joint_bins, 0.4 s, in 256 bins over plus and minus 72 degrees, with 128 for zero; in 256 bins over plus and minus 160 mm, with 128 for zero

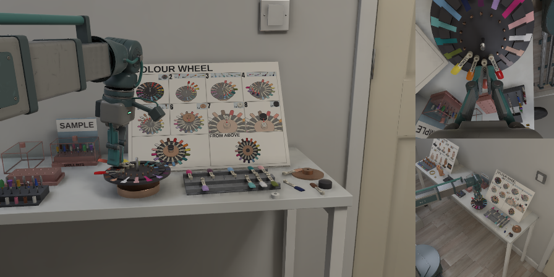R joints 20 92 106 80 8 -92 90, 666 -190 72, 4 13 -99, -94 33 0, 6. Torso joints 585. Base. Camera -156 -327 323, 96 -9 -25, -9 -100 -1

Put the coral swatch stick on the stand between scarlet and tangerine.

128 127 128 128 128 129 128 35 128 128 128 128
